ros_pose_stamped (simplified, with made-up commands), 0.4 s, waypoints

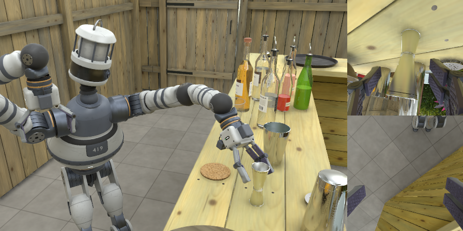R 345 -220 177, 0 0 -100, 0 100 0, 120. L 722 241 89, 75 -4 -67, -8 99 -15, 80. Camera 1234 -363 594, -77 50 -40, 54 84 0
right_pose: {position: {x: 0.3447, y: -0.2205, z: 0.1771}, orientation: {x: 0.001, y: 1.000, z: 0.000, w: 0.001}}
right_gripper: {position: 0.1200}
left_pose: {position: {x: 0.7215, y: 0.2407, z: 0.0888}, orientation: {x: -0.069, y: 0.910, z: -0.052, w: 0.406}}
left_gripper: {position: 0.0799}

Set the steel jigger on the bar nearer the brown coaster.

right_pose: {position: {x: 0.3447, y: -0.2205, z: 0.1772}, orientation: {x: 0.000, y: 1.000, z: 0.000, w: 0.001}}
left_pose: {position: {x: 0.7417, y: 0.2395, z: 0.0730}, orientation: {x: -0.070, y: 0.908, z: -0.050, w: 0.409}}
